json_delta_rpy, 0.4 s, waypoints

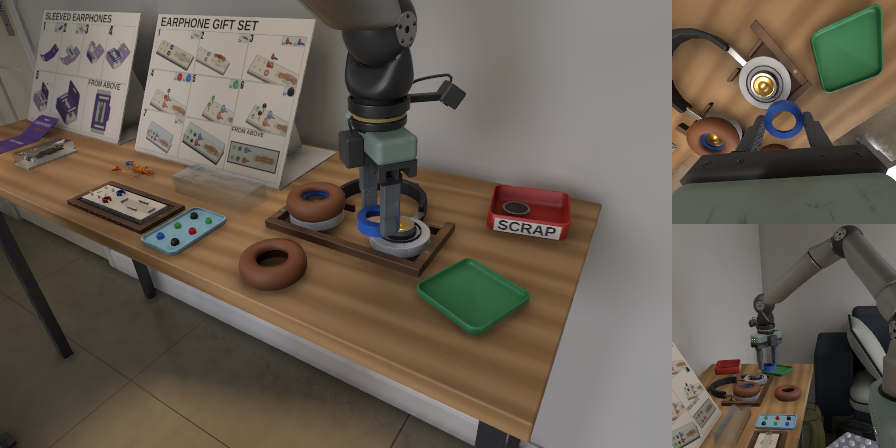R 473 -373 77, 0 1 -100, -64 -77 0, 54. Camera 29 -608 374, 70 48 -53, 53 -84 -6

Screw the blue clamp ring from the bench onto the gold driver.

{"arm": {"position": {"x": 49.2, "y": -6.8, "z": -10.0}, "rotation": {"roll": -0.3, "pitch": -0.3, "yaw": 5.2}, "grip": 0.40}}
